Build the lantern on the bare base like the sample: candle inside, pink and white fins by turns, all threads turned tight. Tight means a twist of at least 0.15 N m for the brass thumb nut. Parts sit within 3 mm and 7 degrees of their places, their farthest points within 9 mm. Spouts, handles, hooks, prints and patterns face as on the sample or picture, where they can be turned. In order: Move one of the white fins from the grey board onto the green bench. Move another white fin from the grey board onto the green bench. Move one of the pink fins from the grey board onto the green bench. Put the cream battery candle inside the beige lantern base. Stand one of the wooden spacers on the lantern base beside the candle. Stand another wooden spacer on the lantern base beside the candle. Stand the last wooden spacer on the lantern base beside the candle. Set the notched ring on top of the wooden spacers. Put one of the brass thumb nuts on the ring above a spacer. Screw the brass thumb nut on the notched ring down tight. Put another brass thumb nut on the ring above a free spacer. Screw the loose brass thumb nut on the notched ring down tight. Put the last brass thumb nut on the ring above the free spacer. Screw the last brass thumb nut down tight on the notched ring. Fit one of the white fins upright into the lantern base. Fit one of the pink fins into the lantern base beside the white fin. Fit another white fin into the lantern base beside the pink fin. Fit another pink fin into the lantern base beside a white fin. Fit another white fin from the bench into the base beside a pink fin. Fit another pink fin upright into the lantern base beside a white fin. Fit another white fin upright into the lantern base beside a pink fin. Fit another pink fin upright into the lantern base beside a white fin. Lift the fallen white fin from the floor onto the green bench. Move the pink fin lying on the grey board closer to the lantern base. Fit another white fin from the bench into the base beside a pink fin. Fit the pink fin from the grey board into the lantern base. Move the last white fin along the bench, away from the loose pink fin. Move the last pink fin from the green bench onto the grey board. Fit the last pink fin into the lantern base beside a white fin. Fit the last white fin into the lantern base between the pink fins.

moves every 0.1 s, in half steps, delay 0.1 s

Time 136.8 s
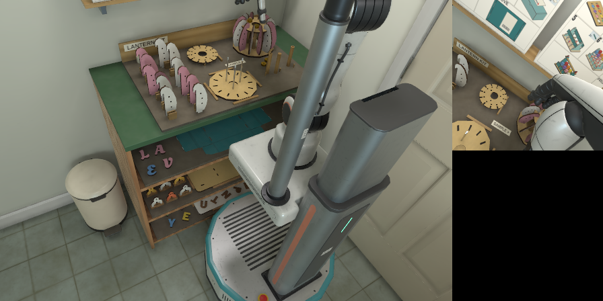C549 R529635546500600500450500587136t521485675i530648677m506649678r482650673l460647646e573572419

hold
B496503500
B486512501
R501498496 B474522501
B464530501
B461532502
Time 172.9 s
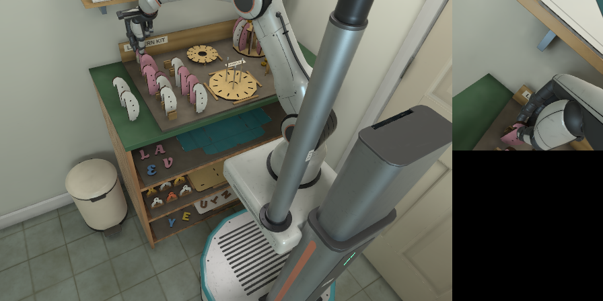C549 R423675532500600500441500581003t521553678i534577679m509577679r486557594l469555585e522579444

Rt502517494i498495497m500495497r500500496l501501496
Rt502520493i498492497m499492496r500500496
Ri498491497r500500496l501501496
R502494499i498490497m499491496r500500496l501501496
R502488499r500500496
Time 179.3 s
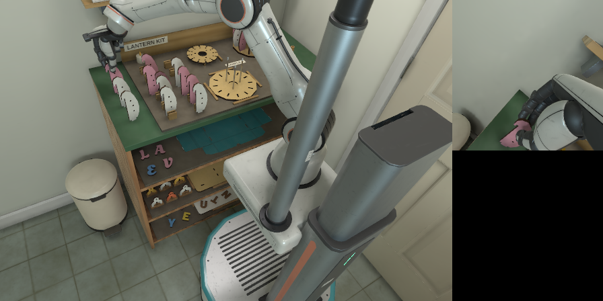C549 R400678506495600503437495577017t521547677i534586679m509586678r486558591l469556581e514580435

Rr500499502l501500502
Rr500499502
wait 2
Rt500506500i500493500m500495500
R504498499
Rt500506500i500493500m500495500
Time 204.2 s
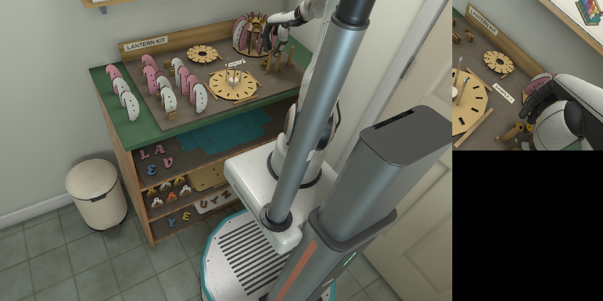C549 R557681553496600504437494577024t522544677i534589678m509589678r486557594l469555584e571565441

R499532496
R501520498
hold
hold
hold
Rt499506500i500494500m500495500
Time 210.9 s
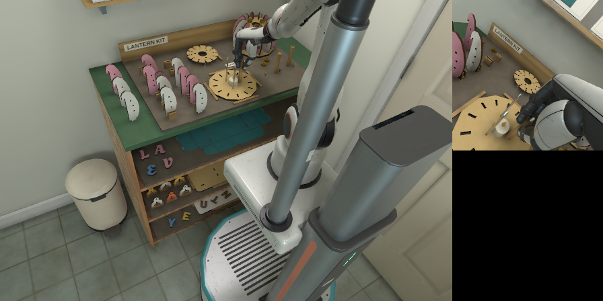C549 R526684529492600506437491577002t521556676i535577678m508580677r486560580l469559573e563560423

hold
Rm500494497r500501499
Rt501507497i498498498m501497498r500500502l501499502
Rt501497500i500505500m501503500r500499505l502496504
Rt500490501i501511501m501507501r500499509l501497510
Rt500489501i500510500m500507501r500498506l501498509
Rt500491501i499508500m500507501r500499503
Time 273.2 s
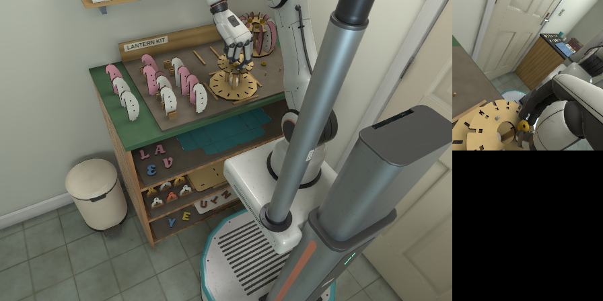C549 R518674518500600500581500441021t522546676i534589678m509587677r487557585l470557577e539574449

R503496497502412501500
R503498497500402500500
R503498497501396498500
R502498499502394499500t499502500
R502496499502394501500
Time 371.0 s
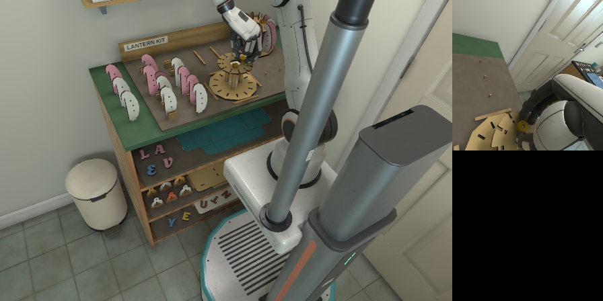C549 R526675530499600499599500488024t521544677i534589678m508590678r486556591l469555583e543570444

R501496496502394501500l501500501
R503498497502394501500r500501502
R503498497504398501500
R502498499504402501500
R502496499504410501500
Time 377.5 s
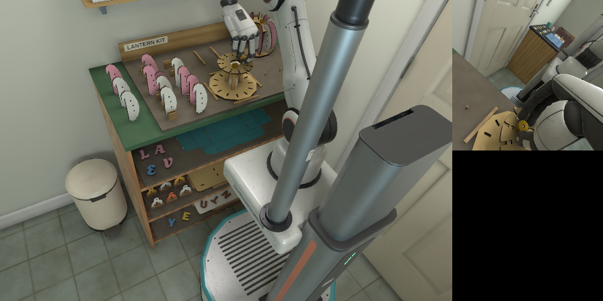C549 R525675530501600500563500422021t520545677i534588678m509586678r486558585l469558576e541582462

hold
Rr500500502l501499502
Rm500501500r500500504l500499502
R502498501t500501500i499500500r500499506l500499502
Rr499500506l500499502
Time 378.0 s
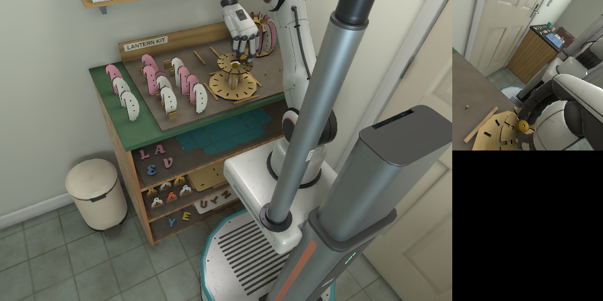C549 R525675530500600500563500423026t521542676i534590678m509589678r486557587l469557578e541582462

Rt501501500r499500503l500500502
Rr500500503l500500502
Rr500500502l500500502
R501498496502486501500l500500502
R501494496502470501500l501500502
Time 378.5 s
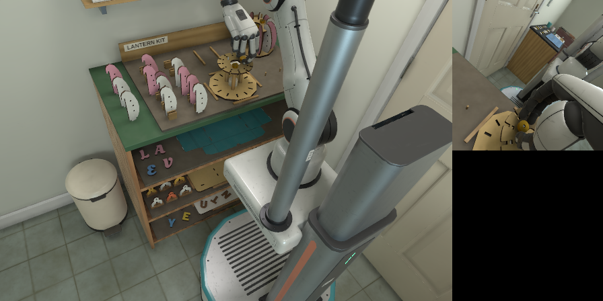C549 R526675530500600500566500425025t521543676i533590678m509589678r486557593l469557582e541582461

R501494496500450500500l501500502
R501496496500432500500
R501498496500414500500l500499501
R501496496502402499500l500499501
R503496497502396499500
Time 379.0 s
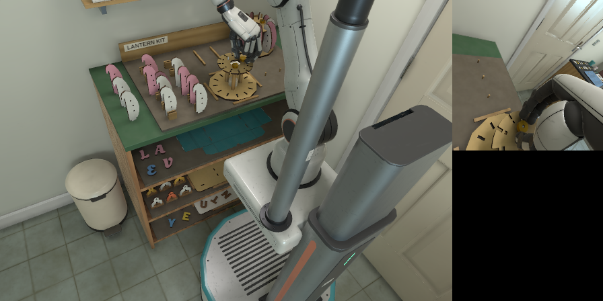C549 R526675530499600500599500484025t521543676i533590678m509589678r486557594l469556584e541572447

R503496497502394501500
R502498499502394501500
R501498498502396499500
R501498496502398499500
R503496497502402501500
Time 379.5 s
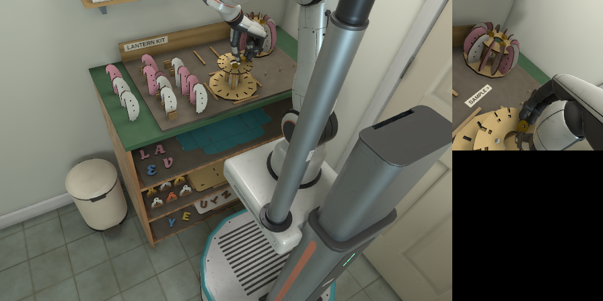C549 R526675530501600499568500573025t521543676i533590678m509589678r486557594l469556584e554561425

R505496497503412503500
R502496499503424503500i500498500m500499500
R502498499501444502500t500504500i500494500m500495500
R502502501501464502500
R502502501503490503500i500494499m500495500
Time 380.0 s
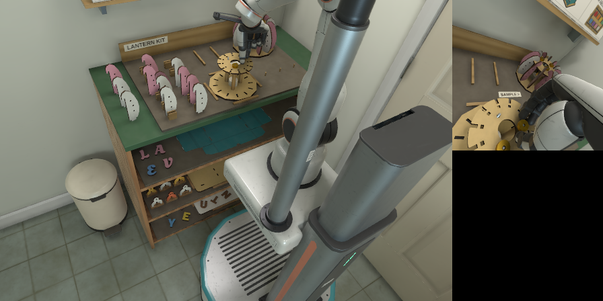C549 R526675530500600499513501599019t522546676i534586679m509586678r486557594l469556584e562559414

R502502499502512501500t500500501i500500499m500501500
R501500498500538500500t500503499i500497499m500499499r500500499l501500500
R501500498500560500500t500507498i499495499m499497498r500500496l501500497
R501500498500578500500t501510497i499493499m499494498l501501496
R500500500498592499500i499493498r500500496
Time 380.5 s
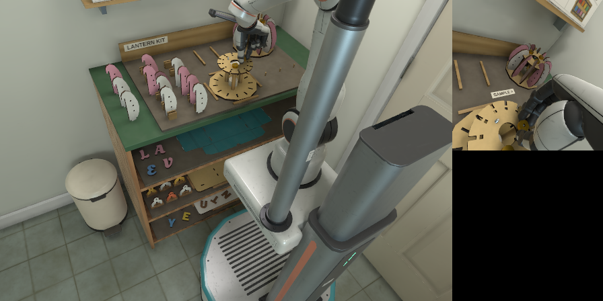C549 R526675530499600501550500586015t521548676i534585678m508584677r486557591l470556582e558560419

R500500500498598499500t501509498i498493498m500496499r500500496l501501496
R500500500499602498500r500500496
R502498501497606497500r500501496l501501497
R502500501496610499500t502510497i499494498m500498499r500501496l500501497
R502500499498612501500r500501496l500501497
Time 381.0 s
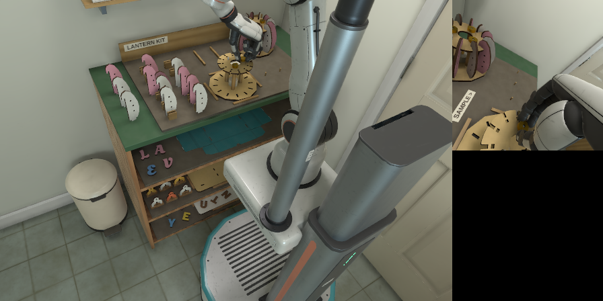C549 R526675530500600501600500507014t521547676i533583678m508583677r486558585l470558577e543569442

R501500498498612501500
R502500501496608501500r499501497l500501497
R502500501496596501500
R502500499498572501500
R502498499499538502500r500502498
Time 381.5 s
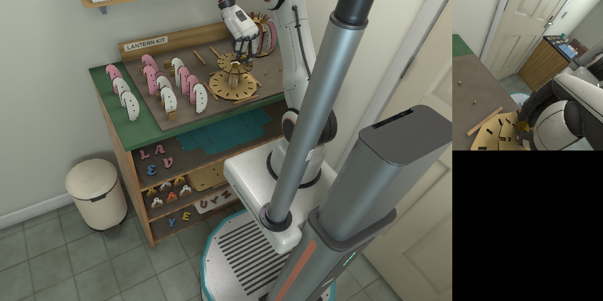C549 R526675530501600501567500426014t521547676i534583678m508583677r486558581l469559573e540581461

hold
hold
R501498498499498502500t502507498i499496499m500499500r500502499
R501496496499496502500t501503499i500498499r500501500
R501496496499494502500t500499500i500501500m500501500r500499500
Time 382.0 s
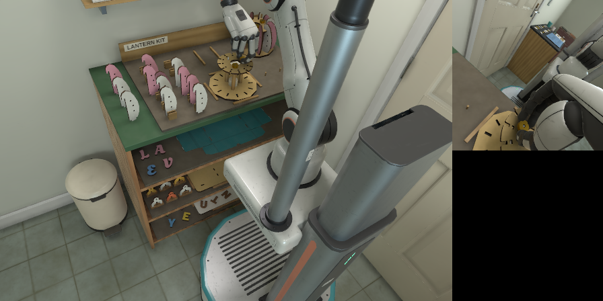C549 R525675530500600500564500423015t521547676i534583678m508583677r486561579l469559572e541582461

R501498498500492500500t500499500
R501496498500484500500t500499500i500502500m500502500
R501494498500474500500t500498500i500502500m500503500
R501494496500454500500t500497500i500503500m500504500
R503498497500434500500t500498500
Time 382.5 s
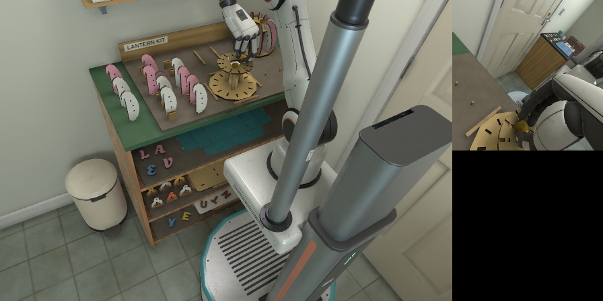C549 R525675530500600500579500439021t521544676i534586678m508586677r486559580l469559572e540579458

R501498496502414501500t500499500i500503500m500502500r500499503l500499502
R501496498502400501500t500501500m500502501r500498508l501497508
R501496498502394499500l500498505
R502498499502392499500l500499503
R503498497502394501500r500500503l501498504
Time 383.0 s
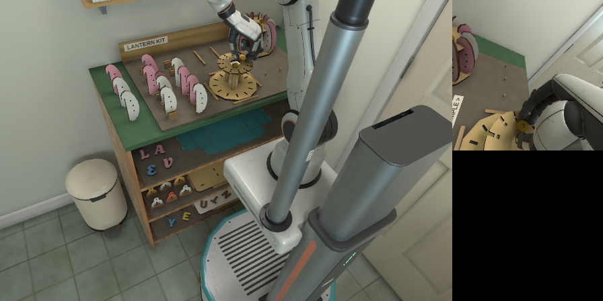C549 R526675530500600499597501526024t521544676i534589678m509589678r486557587l469557578e545566438

R503496497502396501500r500500503
R503496497504400501500
R502496499504404501500r500500503l500500502
R502496499504414501500r500500503l500501502
R502498499501426502500t500501500i499498500m500498500r500500503l500501502
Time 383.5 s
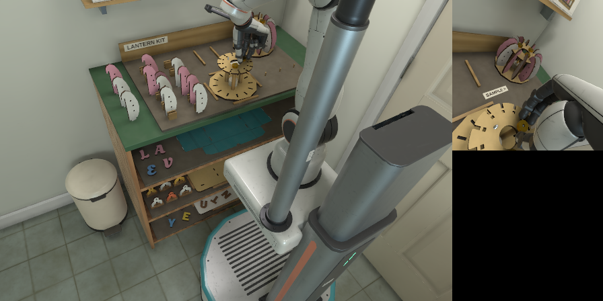C549 R526675530500600499539501592024t521544676i534589678m508589678r486557592l470555583e559559418

R502500499501446502500t500504500i499495500m500495500
R504500501503466503500i500495500
R502500501503492503500t500504500i500499500m500495500
R502500499501514502500t500504500i500501500m501500500
R501500498500540500500t501502499i499497499m500499499
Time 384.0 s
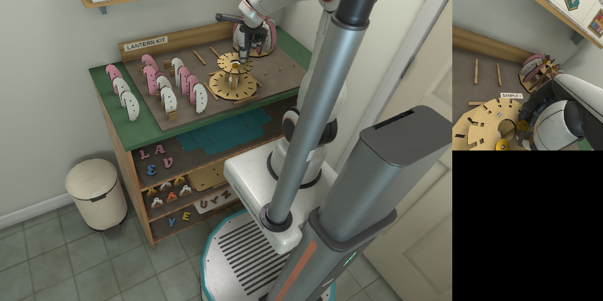C549 R526675530499600500517500599017t521548677i534587678m509584678r486557594l470555584e562559414

R501500498498562499500t501505498i499494498m500497498r500500497l501500498
R500500500498580499500t501509497i499491497m500494497r500500496l501501496
R500500500499592498500i499492498m500495498r500500496
R500500500499598498500r500500496l501501496
R500500500499602498500r500500496l501501497
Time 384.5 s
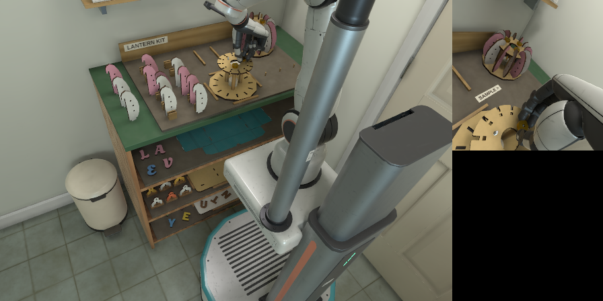C549 R526675530499600501579501561014t521548676i534585678m509583677r486557589l470556580e552562428

R500500500498606499500r499500496l501501497
R500500500496612499500m500498499r499501496l500501497
R500500500496614499500
R500500500496612499500t502510497r500501496l500500497
R502500499498606501500r500501496l500501497
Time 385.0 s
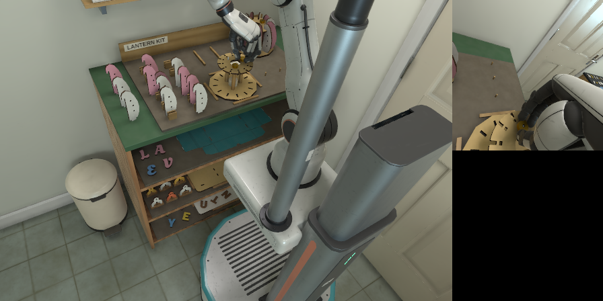C549 R525675530500600501593500463014t520548676i534584678m509583677r486558584l470558576e540575452

R502500499498594501500
R502500499498570501500
R502500499498534501500r500502499l500501499
hold
hold
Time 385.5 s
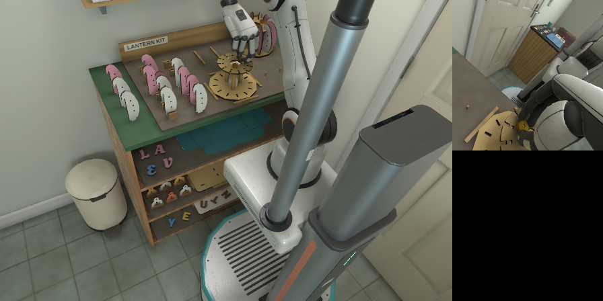C549 R525675530500600500564500423014t520548676i534584678m509583677r486560580l469560573e541582462

Rt503508498i499496498r499501499
R501498498499498502500t501503500i500498500m500499500r499500500
R501498498499494502500t500499500i500501500m500501500r500499500
R501498496500492500500t500499500i500501500
R501498496500486500500t500498500i500502500m500502500
R501496498500474500500t500498500i500503500m500503500
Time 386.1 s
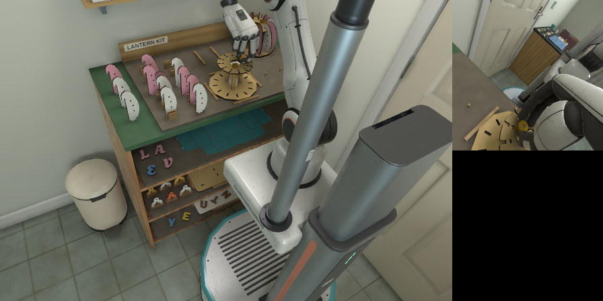C549 R525675530500600500569500427018t520546676i534586678m509584677r486559580l469560573e541581460

R501496498500454500500t500498500m500503500
R501496498500432500500i500502500m500503500r500500501l500499501
R503496497502414501500t501499500i500502500m500503501r500497504l501498505
R503496497502402499500r500498509l500499505
R501496496502396499500i499501500r500499507l501498504
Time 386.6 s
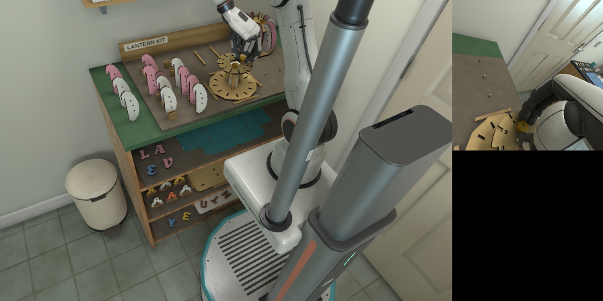C549 R526675530499600499599501485024t520544676i534589678m509589678r486557584l469558577e541572447

R501498498502394501500t501499500m500501500r500500504l500499502
R502496499502394501500r500500503l501497505
R502496499502396501500r500500503
R503496497504398501500r500500503l501498504
R503498497503402503500r500500503l501500503
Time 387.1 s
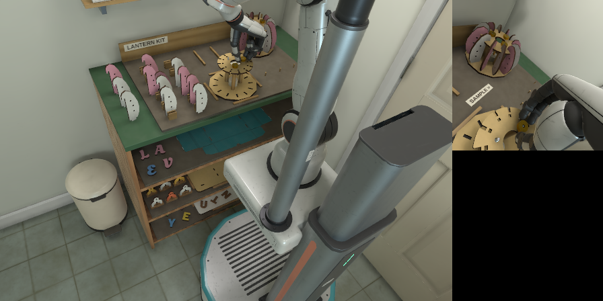C549 R526675530500600499567501574025t521543676i533590678m509590678r486557591l470555582e554561424

R503496497503412503500
R502496499503428503500t500501500i500498500m500499500
R502498501504448501500t500504500i500494500m500495500
R504502501504468501500r500500501
R502502501501492502500t500504500i500499499m500495500
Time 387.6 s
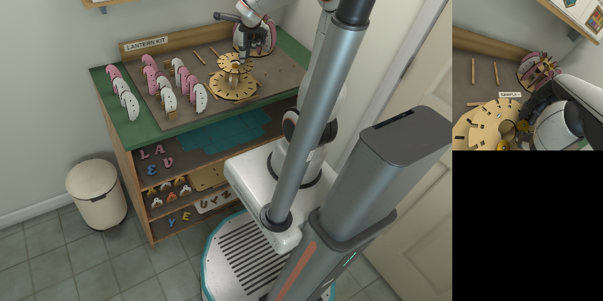C549 R526675530500600500513500599019t521546676i534586679m509586678r486557593l470555584e562559414

R502500499499514502500t500503500i500501499m500495500
R501500498500540500500t500499500i500498499m500499500
R501500498500562500500t501502499i499495499m500498498r499500499l500501499
R500500500500578500500t501507498i499493499m499496498r500500496l500501497
R500500500498592499500t502510497i499493498m499494497l501500496
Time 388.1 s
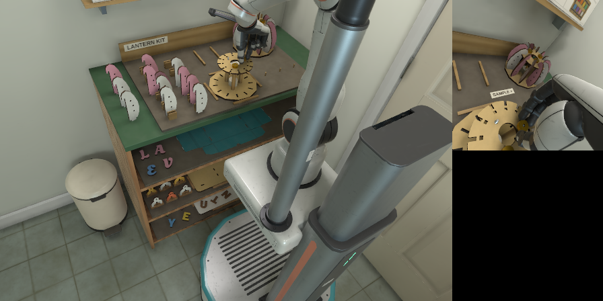C549 R526675530499600500552501585016t521547676i534585678m509584677r486557593l470556583e558560420

R500500500499598498500i499494499r500500496l501501496
R500500500499604498500t502509498m500497499r500500496l501501496
R501500498496608499500t502509498r500500496
R501502498496612499500r500501496l500501497
R502502499496612499500t503508498i499495498r500501496l500501497
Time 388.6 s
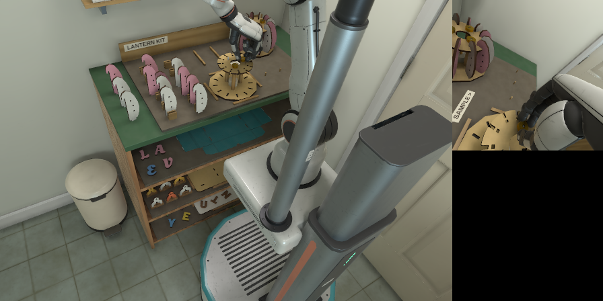C549 R526675530499600501600501505013t518549676i534584678m509583677r486557586l470557578e543569442

R501502498496614499500t505508498r500501496l500501497
R500504500496608501500
R502504501498594501500t506503499i499497499m500502500r499501497l500501498
R502506499498572501500t505501500m500501500r499502499l500501500
R501506496498536501500i499499500m500499500r499502501l500500501
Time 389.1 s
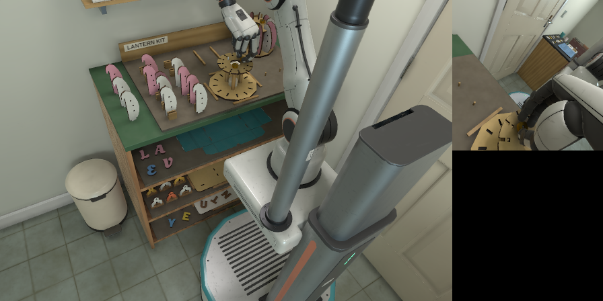C549 R526674530501600501567500426011t519550675i534582677m509583677r486558582l469559574e541581461

hold
Rr500500502l501499502
hold
R502504501t502501500m500501500l500500501
R502502499t501500500i500499500m500501500r500500499l500500499
R502500499499494502500t500499500i500501500
R502500499499478502500t500498500i500502500m500502500
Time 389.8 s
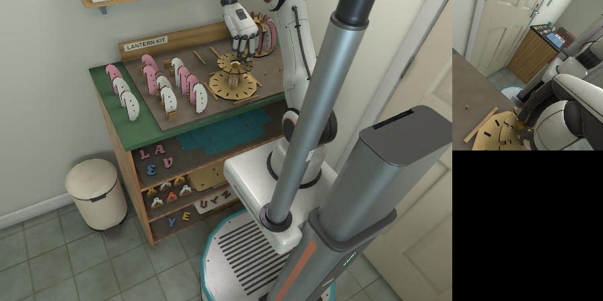C549 R525674530500600500564500423013t519549675i534583678m509583677r486559584l469558576e541581461

R501500498500458500500t500497500i500503500m500502500
R501500498500438500500t500497500i500503500m500503500
R501498496500420500500t501497500i500503500m500503500
R503498497502402501500t501499500
R502496499502392501500i500502500m500503500r500499503l500500502
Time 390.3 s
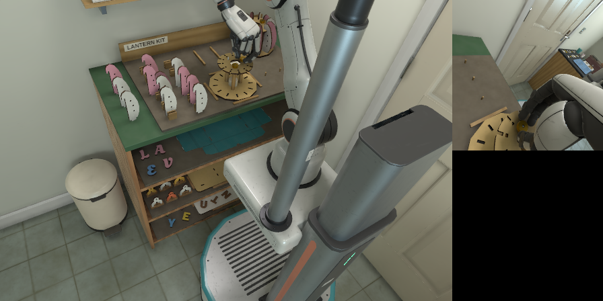C549 R526675530499600499594501467020t519545675i534588678m509587677r486559583l469558575e541573449

R501496496502388501500t501499501i500502500r500499506l501498503
R501496496502390499500m500502500l501498504
R503496497504396499500t501498501r500499505l501498504
R502496499502398501500r500500503l501499503
R502498499501402502500t501499500r500500503l500500502
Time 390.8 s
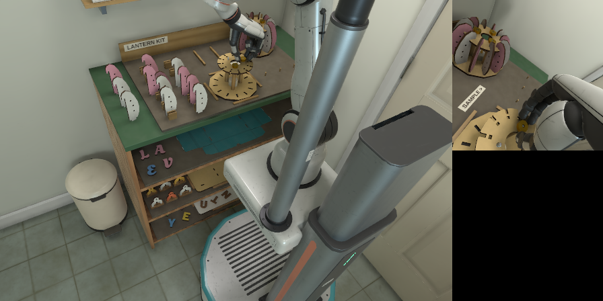C549 R526675530500600499578501563025t520544676i534590678m509589677r486557590l470555580e553561426

R502498499503404503500r500500503l500500503
R503496497503418503500
R502494499503434503500l501500502
R502496501503454503500l501500501
R504496501504472501500
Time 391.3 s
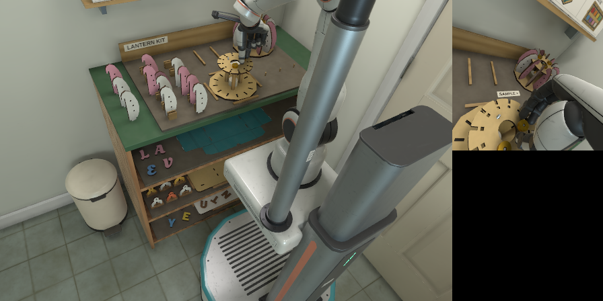C549 R526675530500600499513501599025t521543676i534590678m509590677r486557593l470555584e562559413

R504498501502486501500
hold
hold
hold
R502500499500502500500t500499500m500501500
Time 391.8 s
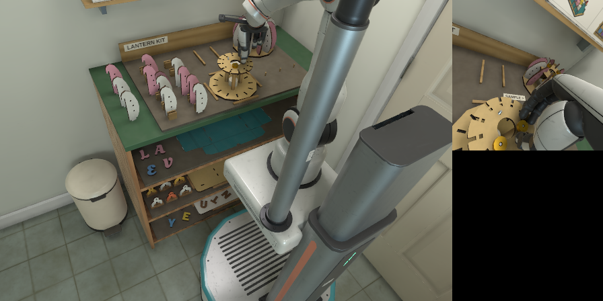C549 R526674530500600500504500600025t521543676i534590678m509590677r486557594l470555584e562559413

R502502501t501503500i500498500m500499500r500500499
R502504501500502500500t500501500r500500501
R500502500500504500500t500504500i500495500m500496500
R501500498t500503500i500495500r500500501
Rt500503500i500495500m500496500
